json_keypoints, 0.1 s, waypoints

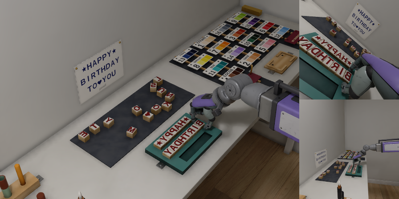R 661 12 831, 0 1 -100, 99 14 0, 15, tips 16 22 121, 15 72 123, 7 32 71, -8 28 65, -17 31 56. Base. Camera 38 776 1743, 58 -51 -64, -67 -74 -2
{"arm": {"points": [661.2, 11.7, 951.1, 644.2, 10.0, 831.1, 678.5, 14.7, 831.2], "thumb": [15.6, 22.4, 121.1], "index": [14.9, 72.4, 123.0], "middle": [7.0, 31.9, 70.5], "ring": [-8.0, 28.1, 65.3], "little": [-16.7, 30.8, 56.4]}, "base": [0.0, 0.0, 0.000]}

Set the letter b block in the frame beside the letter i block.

{"arm": {"points": [663.4, 10.4, 968.5, 643.9, 8.3, 848.5, 683.6, 13.8, 848.6], "thumb": [15.5, 17.8, 122.0], "index": [14.8, 72.9, 123.0], "middle": [7.0, 31.8, 72.9], "ring": [-8.0, 28.6, 66.9], "little": [-16.3, 30.9, 56.8]}, "base": [-0.5, 0.6, 0.000]}
